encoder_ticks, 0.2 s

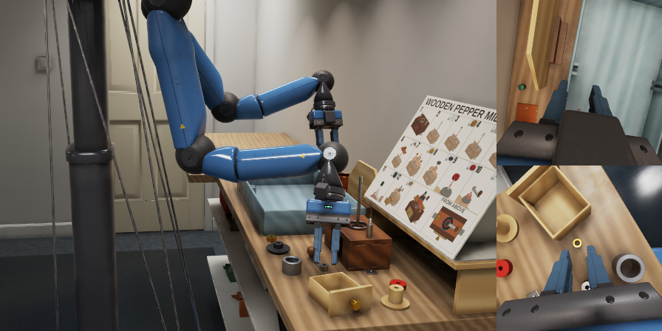R joints 24 5 94 -28 -96 -97, 399 -472 50, -16 -44 -88, -94 35 0, 25. L joints -6 28 84 25 -108 -75, 588 69 171, 0 -40 -92, -100 0 0, 36. Torso joints 805. Base. Camera 18 -1485 505, 19 95 -23, 98 -19 2
2322,2106,3117,1731,953,939,25,1975,2366,3008,2330,822,1194,36,805,0,0,2048

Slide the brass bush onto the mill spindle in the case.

2353,2060,3159,1751,1051,757,25,1975,2366,3008,2330,822,1194,36,805,0,0,2048
